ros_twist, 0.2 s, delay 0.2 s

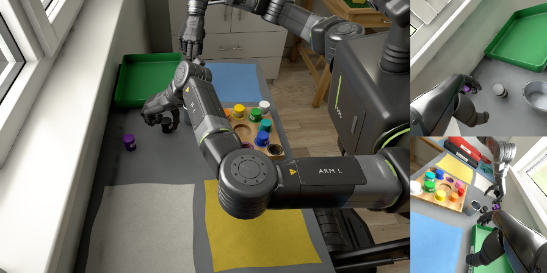R 490 -360 142, 0 0 -100, 26 97 0, 78, tips 15 0 124, 24 93 126, 6 94 126, -10 40 66, -21 39 59. L 588 -101 86, -1 0 -100, -95 32 1, 53, tips 15 -13 124, 24 -81 125, 6 -81 126, -10 -40 66, -21 -39 60. Base. Camera 476 502 687, -1 -67 -74, -100 1 0

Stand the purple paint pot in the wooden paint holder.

right_twist: {linear: {x: 0.000, y: 0.000, z: 0.000}, angular: {x: 0.00, y: 0.00, z: 0.00}}
right_gripper: {position: 0.078}
right_thumb: {thumb_x: 0.000, thumb_y: 0.000, thumb_z: 0.000}
right_index: {index_x: 0.000, index_y: 0.000, index_z: 0.000}
right_middle: {middle_x: 0.000, middle_y: 0.000, middle_z: 0.000}
right_ring: {ring_x: 0.000, ring_y: 0.000, ring_z: 0.000}
right_little: {little_x: 0.000, little_y: 0.000, little_z: 0.000}
left_twist: {linear: {x: 0.140, y: 0.029, z: -0.020}, angular: {x: 0.01, y: -0.01, z: 0.29}}
left_gripper: {position: 0.054}
left_thumb: {thumb_x: 0.000, thumb_y: 0.000, thumb_z: 0.000}
left_index: {index_x: 0.000, index_y: 0.000, index_z: 0.000}
left_middle: {middle_x: 0.000, middle_y: 0.000, middle_z: 0.000}
left_ring: {ring_x: 0.000, ring_y: 0.000, ring_z: 0.000}
left_little: {little_x: 0.000, little_y: 0.000, little_z: 0.000}
cmd_vel: {linear: {x: 0.000, y: 0.000}, angular: {z: 0.00}}
